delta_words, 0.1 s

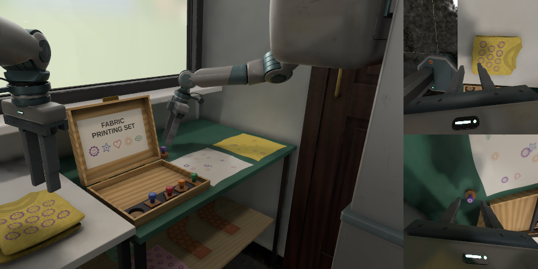R -130 423 1137, -32 94 -11, 31 0 -95, 60. L -310 299 538, 0 100 0, -87 0 49, 40. Base. Camera 502, 1 33 94, 100 -3 0

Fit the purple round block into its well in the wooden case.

R left 2 down 5 near 1 tipaway 0 close 7 L right 0 B500500500
